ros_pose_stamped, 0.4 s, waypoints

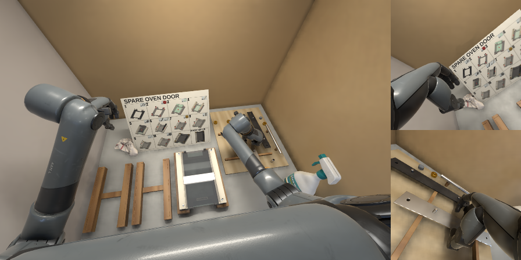R 496 -374 1, 0 -1 -100, -16 -99 1, 25, tips 17 18 108, 27 75 109, 6 44 75, -13 40 67. L 499 241 294, 0 0 -100, -100 1 0, 35, tips 17 -21 123, 26 -72 125, 6 -73 125, -13 -40 66. Base. Camera 122 -10 720, 57 -8 -82, -14 -99 0
right_pose: {position: {x: 0.4964, y: -0.3744, z: 0.0015}, orientation: {x: 0.997, y: -0.082, z: 0.001, w: 0.003}}
right_gripper: {position: 0.0252}
right_thumb: {thumb_x: 0.0169, thumb_y: 0.0178, thumb_z: 0.1078}
right_index: {index_x: 0.0266, index_y: 0.0752, index_z: 0.1092}
right_middle: {middle_x: 0.0056, middle_y: 0.0440, middle_z: 0.0751}
right_ring: {ring_x: -0.0131, ring_y: 0.0403, ring_z: 0.0668}
left_pose: {position: {x: 0.4991, y: 0.2415, z: 0.2940}, orientation: {x: -0.705, y: 0.709, z: -0.001, w: 0.001}}
left_gripper: {position: 0.0348}
left_thumb: {thumb_x: 0.0167, thumb_y: -0.0211, thumb_z: 0.1233}
left_index: {index_x: 0.0258, index_y: -0.0722, index_z: 0.1248}
left_middle: {middle_x: 0.0056, middle_y: -0.0727, middle_z: 0.1245}
left_ring: {ring_x: -0.0131, ring_y: -0.0401, ring_z: 0.0663}
base: {forward: 0.0000, left: 0.0000, turn_left: 0.000}

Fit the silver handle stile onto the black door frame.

right_pose: {position: {x: 0.4962, y: -0.3739, z: -0.0090}, orientation: {x: 0.997, y: -0.082, z: 0.001, w: 0.003}}
right_thumb: {thumb_x: 0.0168, thumb_y: 0.0178, thumb_z: 0.1078}
right_index: {index_x: 0.0265, index_y: 0.0755, index_z: 0.1087}
right_middle: {middle_x: 0.0056, middle_y: 0.0439, middle_z: 0.0755}
right_ring: {ring_x: -0.0131, ring_y: 0.0403, ring_z: 0.0672}
left_pose: {position: {x: 0.4988, y: 0.2415, z: 0.2941}, orientation: {x: -0.705, y: 0.709, z: -0.001, w: 0.001}}
left_gripper: {position: 0.0347}
left_thumb: {thumb_x: 0.0166, thumb_y: -0.0212, thumb_z: 0.1233}
left_index: {index_x: 0.0259, index_y: -0.0731, index_z: 0.1242}
left_middle: {middle_x: 0.0056, middle_y: -0.0732, middle_z: 0.1243}
left_ring: {ring_x: -0.0132, ring_y: -0.0400, ring_z: 0.0663}
